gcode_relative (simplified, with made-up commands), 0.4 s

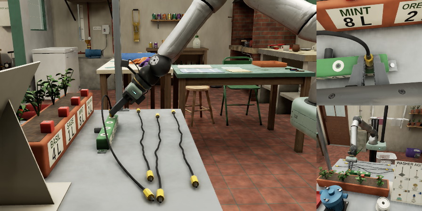R 708 -166 58, 72 0 -70, 0 -100 0, 13. Base. Camera 579 821 316, -2 -97 -24, -100 3 -1

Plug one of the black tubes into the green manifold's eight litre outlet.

G91 G1 X-2.8 Y0.2 Z-25.2 A0.0 B2.3 C-0.2 S0.2
